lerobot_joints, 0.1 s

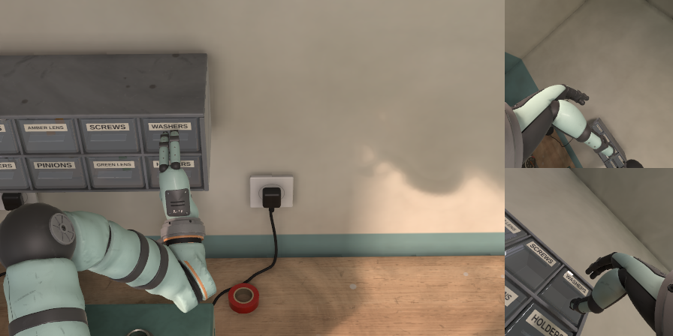R joints 116 47 142 108 146 127 -8, 384 -663 1370, 77 -64 -9, 6 -6 100, 51, tips 13 8 104, 17 72 105, 4 71 105. L joints 25 111 27 144 -125 24 -8, 269 102 1578, 10 -98 16, -99 -10 3, 81, tips 13 10 103, 18 -89 104, 3 -89 105. Torso joints 421. Camera -377 -83 2245, 51 -51 -69, -71 -70 -1
{"right_j1.pos": 115.7, "right_j2.pos": 47.3, "right_j3.pos": 141.9, "right_j4.pos": 108.4, "right_j5.pos": 146.0, "right_j6.pos": 127.5, "right_j7.pos": -8.2, "right_grip.pos": 63, "right_thumb_x.pos": 13.0, "right_thumb_y.pos": 7.9, "right_thumb_z.pos": 104.2, "right_index_x.pos": 17.5, "right_index_y.pos": 71.6, "right_index_z.pos": 105.1, "right_middle_x.pos": 3.7, "right_middle_y.pos": 71.4, "right_middle_z.pos": 105.3, "left_j1.pos": 25.3, "left_j2.pos": 110.9, "left_j3.pos": 27.5, "left_j4.pos": 143.8, "left_j5.pos": -124.6, "left_j6.pos": 23.8, "left_j7.pos": -7.9, "left_grip.pos": 100, "left_thumb_x.pos": 12.7, "left_thumb_y.pos": 10.2, "left_thumb_z.pos": 103.3, "left_index_x.pos": 17.8, "left_index_y.pos": -89.0, "left_index_z.pos": 104.3, "left_middle_x.pos": 3.4, "left_middle_y.pos": -89.4, "left_middle_z.pos": 105.3, "t1.pos": 421.5}

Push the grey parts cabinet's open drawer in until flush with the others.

{"right_j1.pos": 113.3, "right_j2.pos": 41.7, "right_j3.pos": 139.1, "right_j4.pos": 118.6, "right_j5.pos": 143.9, "right_j6.pos": 139.2, "right_j7.pos": -8.3, "right_grip.pos": 65, "right_thumb_x.pos": 13.1, "right_thumb_y.pos": 7.0, "right_thumb_z.pos": 104.2, "right_index_x.pos": 17.4, "right_index_y.pos": 72.2, "right_index_z.pos": 105.0, "right_middle_x.pos": 3.6, "right_middle_y.pos": 72.1, "right_middle_z.pos": 105.3, "left_j1.pos": 25.3, "left_j2.pos": 110.9, "left_j3.pos": 27.5, "left_j4.pos": 143.8, "left_j5.pos": -124.6, "left_j6.pos": 23.8, "left_j7.pos": -7.9, "left_grip.pos": 100, "left_thumb_x.pos": 12.7, "left_thumb_y.pos": 10.2, "left_thumb_z.pos": 103.3, "left_index_x.pos": 17.8, "left_index_y.pos": -89.0, "left_index_z.pos": 104.3, "left_middle_x.pos": 3.4, "left_middle_y.pos": -89.4, "left_middle_z.pos": 105.3, "t1.pos": 421.5}
